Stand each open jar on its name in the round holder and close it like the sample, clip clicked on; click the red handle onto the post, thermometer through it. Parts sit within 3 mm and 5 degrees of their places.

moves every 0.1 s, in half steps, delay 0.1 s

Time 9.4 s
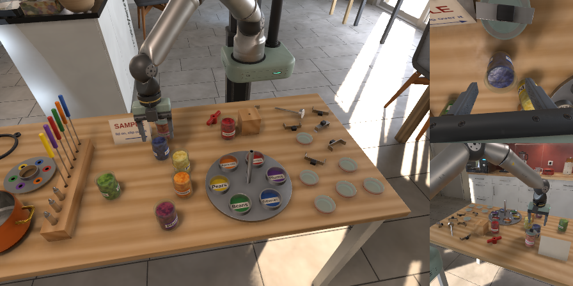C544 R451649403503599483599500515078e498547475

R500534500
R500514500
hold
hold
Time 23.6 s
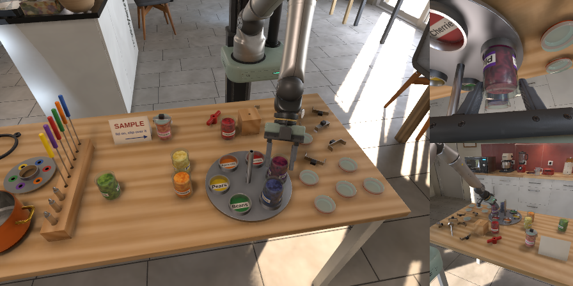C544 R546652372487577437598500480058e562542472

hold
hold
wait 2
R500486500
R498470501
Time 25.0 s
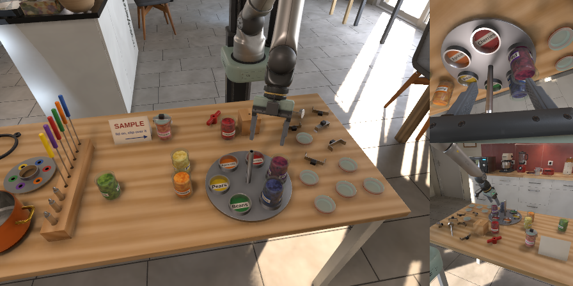C544 R535638389486589457595500469079e558530484

R442508589530516489500
R445512586528516489500
R446518584527514487500
R449524579526514488500
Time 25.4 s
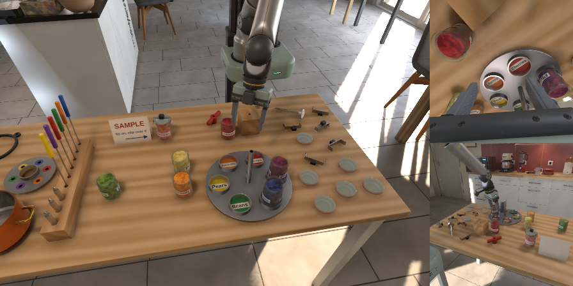C544 R522639409490597478591500458079e550525488

R456524568522512489500e477504493
R464522559520510490500e482506489
R473516542514508491500
R482510524509504495500
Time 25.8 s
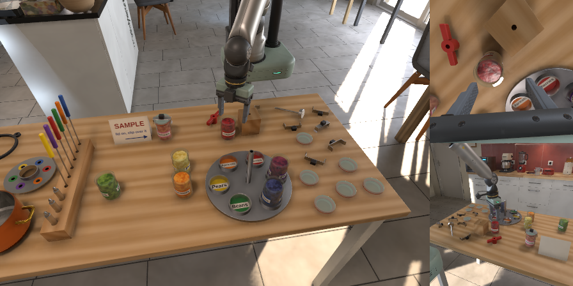C544 R512644424498600496587500450079e544525487

R491506513506502498500
R495504506
hold
hold
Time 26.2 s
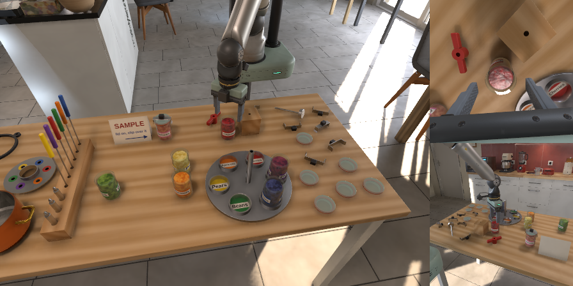C544 R510646428500600500585500448079e543526486

hold
R500514500
R500530500
R502544499
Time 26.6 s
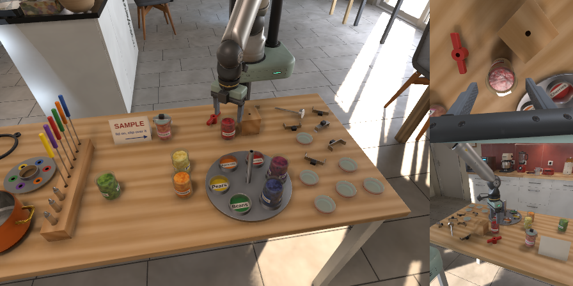C544 R510648428500600500585500448079e542526485

R502548499
R500534500
R500514500
hold
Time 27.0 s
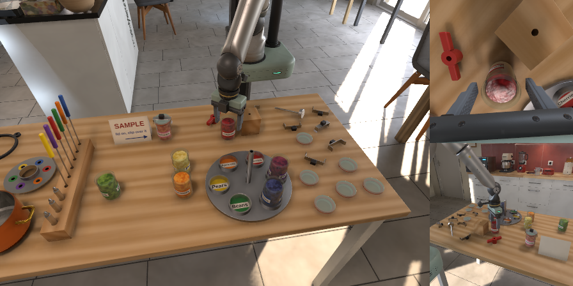C544 R510656428500600500585500448079e542530480

hold
R500500500500500500468
hold
hold
hold
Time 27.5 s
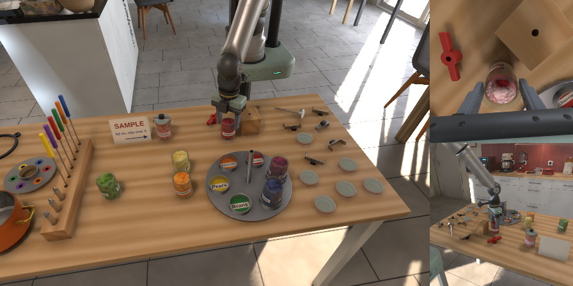C544 R510656428500600500585500448058e541531480

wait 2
R501486497
R504470492
R509452481500496500500
R510444464500494500500
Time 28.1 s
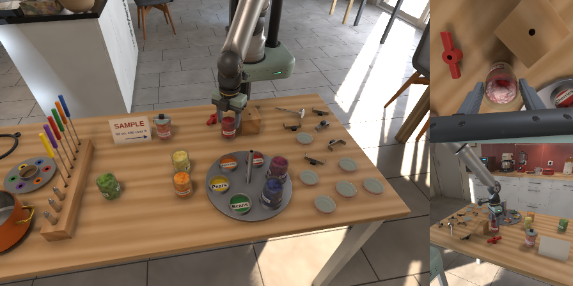C544 R510653427500600500586500448058e542529481

R508450443500492500500
R507464427500492500500
R518480421500492500500
R531490425498490501500
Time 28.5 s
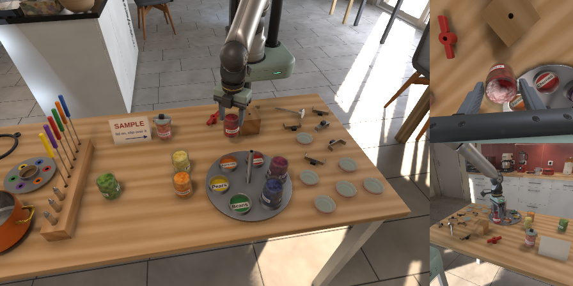C544 R512643415500600501588500453058e543530480

R551498436498490501500
R564506444500492500500
R563514453500492500500
R551520461497492499500
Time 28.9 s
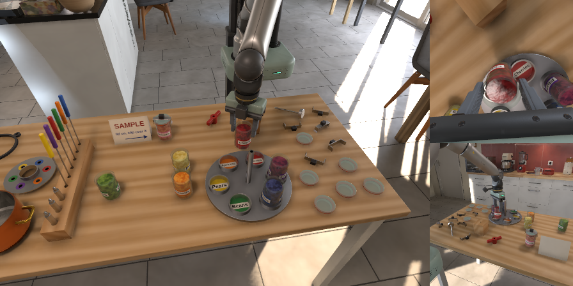C544 R523642401500600501591501459058e547537474

R534518475
R520512483500498500500
R510506491500498500500
R503502495
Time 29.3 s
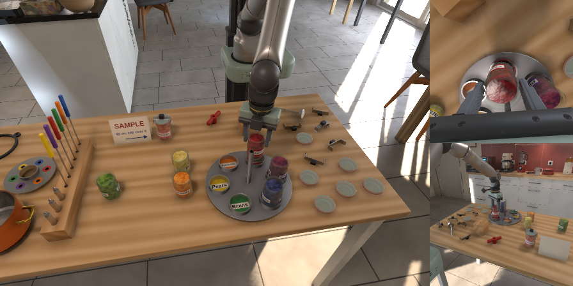C544 R531646394500600500593500463058e550541470

R500500500
hold
hold
hold
hold
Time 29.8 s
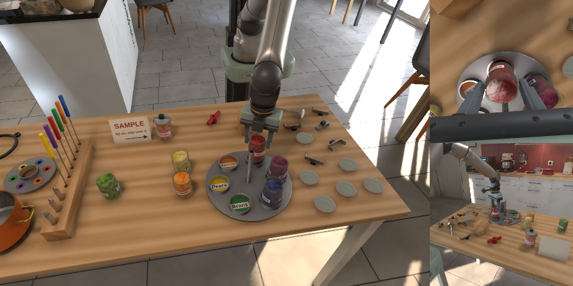C544 R532647394500600500593500464058e551542469

hold
R500504500
R500510500
R500520500
R500528500
R500524500
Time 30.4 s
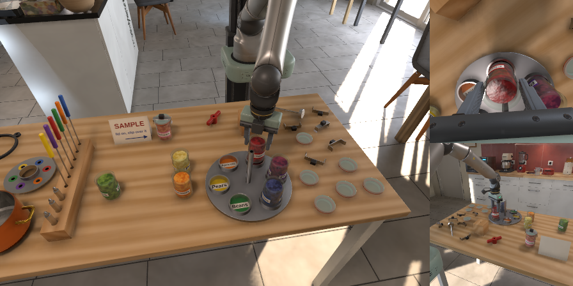C544 R532649394500600500593500463058e551543468

R500514500
hold
R500500500
hold
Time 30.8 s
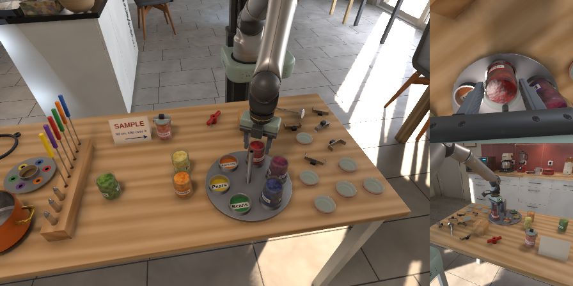C544 R532653394500600500593500463058e550545467

hold
R500502500500500500518
hold
R500500500
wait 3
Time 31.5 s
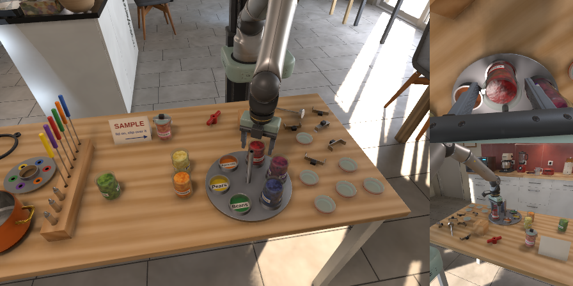C544 R532653394500600500593500463076e550545467

R500486500
R498470501
R489456499e503484516
R479448498498500501503
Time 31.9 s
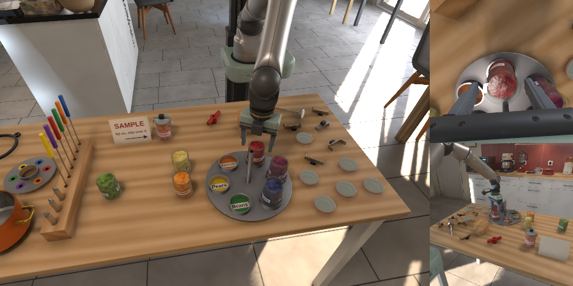C544 R531649394500600500593500464076e550543468

R455456495496500501500
R429468495494500502500
R411482490495500504500
R403490484495500504500
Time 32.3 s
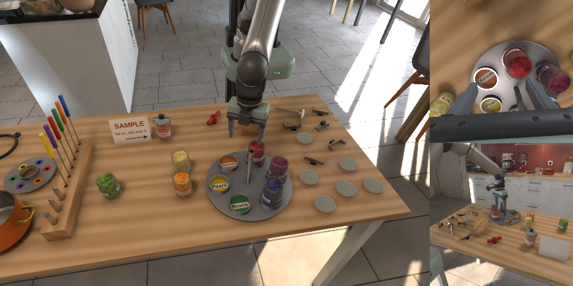C544 R519640393499600496593500464079e547540471

R403498471492500502500
R407500458492500502500
R415500443492500502500
R420502431492500502500
